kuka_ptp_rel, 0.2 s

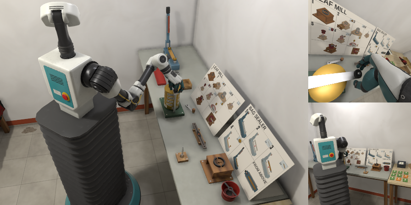R joints 30 -4 87 -43 -107 68, 497 -304 220, 0 0 -100, 13 -99 0, 39, tips 13 20 124, 25 73 125, 7 74 125, -10 40 59, -21 39 54. Torso joints 429. Base. Camera -682 -882 1215, 65 41 -65, 53 -85 0

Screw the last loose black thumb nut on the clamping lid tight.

PTP_REL {A1 0.03, A2 0.03, A3 -0.07, A4 0.05, A5 0.02, A6 0.03}
GRIP(38.1)
SET_thumb({thumb_x 0.5, thumb_y 0.9, thumb_z 0.3})
SET_index({index_x -0.7, index_y -0.8, index_z 1.0})
SET_middle({middle_x -0.5, middle_y -1.5, middle_z -0.3})
SET_ring({ring_x 0.0, ring_y 0.4, ring_z 1.5})
SET_little({little_x -0.2, little_y -0.1, little_z 1.1})
